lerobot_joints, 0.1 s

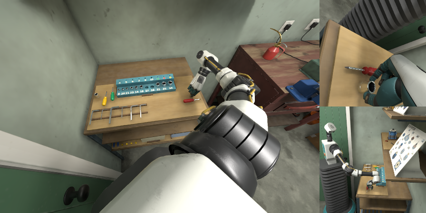R joints 7 65 61 98 -105 -144, 278 -576 50, 24 12 -96, -44 90 0, 13, tips 15 26 124, 15 65 126, 7 43 74, -10 40 66, -22 39 60. Torso joints 447. Base. Head -43 55. Camera 43 -56 658, 42 -38 -82, -68 -74 0
{"j1.pos": 7.2, "j2.pos": 64.5, "j3.pos": 61.1, "j4.pos": 97.8, "j5.pos": -105.4, "j6.pos": -144.1, "grip.pos": 14, "thumb_x.pos": 15.0, "thumb_y.pos": 25.9, "thumb_z.pos": 124.3, "index_x.pos": 15.0, "index_y.pos": 64.9, "index_z.pos": 125.6, "middle_x.pos": 6.5, "middle_y.pos": 43.3, "middle_z.pos": 74.2, "ring_x.pos": -9.7, "ring_y.pos": 40.4, "ring_z.pos": 66.1, "little_x.pos": -21.5, "little_y.pos": 39.0, "little_z.pos": 59.7, "t1.pos": 447.1, "forward.pos": 0.0, "left.pos": 0.0, "turn_left.pos": 0.0, "pan.pos": -42.7, "tilt.pos": 55.4}

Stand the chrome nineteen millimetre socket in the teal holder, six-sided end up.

{"j1.pos": 7.2, "j2.pos": 64.5, "j3.pos": 61.1, "j4.pos": 97.7, "j5.pos": -105.4, "j6.pos": -144.1, "grip.pos": 0, "thumb_x.pos": 16.0, "thumb_y.pos": 36.9, "thumb_z.pos": 121.3, "index_x.pos": 16.8, "index_y.pos": 55.6, "index_z.pos": 122.7, "middle_x.pos": 6.5, "middle_y.pos": 43.3, "middle_z.pos": 71.4, "ring_x.pos": -9.7, "ring_y.pos": 40.4, "ring_z.pos": 63.3, "little_x.pos": -20.5, "little_y.pos": 38.9, "little_z.pos": 56.9, "t1.pos": 447.1, "forward.pos": 0.1, "left.pos": 0.1, "turn_left.pos": 0.0, "pan.pos": -42.6, "tilt.pos": 55.2}
